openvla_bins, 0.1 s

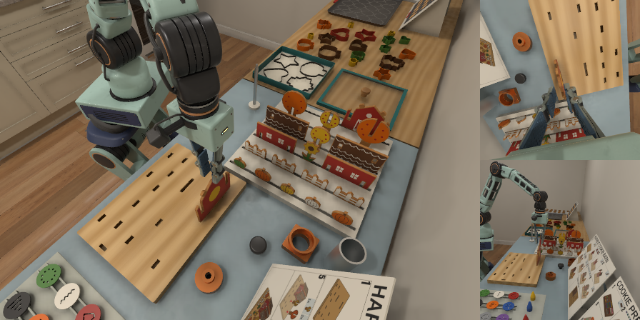R -64 24 531, 0 61 79, -83 -44 34, 22. Base. Camera 609, 0 -61 -79

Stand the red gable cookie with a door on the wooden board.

142 117 129 124 120 117 41 128 128 128
